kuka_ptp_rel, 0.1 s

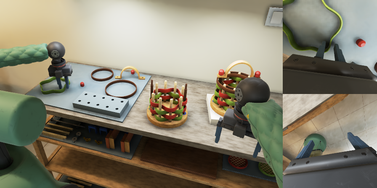R joints 116 83 -87 123 -71 112 -137, 525 -485 139, 0 0 -100, 0 -100 0, 110. L joints 130 74 -119 122 104 -93 81, 599 422 32, -1 0 -100, 57 -82 0, 28. Torso joints 353. Camera -93 -517 718, 70 44 -57, 53 -85 -1

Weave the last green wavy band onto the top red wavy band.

L: PTP_REL {A1 -0.04, A2 -0.13, A3 0.02, A4 -0.15, A5 0.08, A6 -0.02, A7 -0.05}
L: GRIP(0.3)
